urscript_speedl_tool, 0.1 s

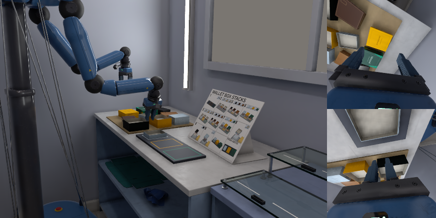R -75 415 1679, -17 92 34, -89 0 -46, 24. L -255 287 2058, 0 100 0, -65 0 76, 94. Base. Camera 513, 0 21 98, 100 -1 0

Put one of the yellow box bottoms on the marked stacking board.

speedl(in_tool([-0.197, -0.133, 0.038, 0.06, 0.17, 0.02]), a=5) # right
rq_move(191) # right
speedl(in_tool([0.000, 0.000, 0.000, 0.00, 0.00, 0.00]), a=5) # left
rq_move(0) # left
set_base([0.000, 0.000, 0.00])
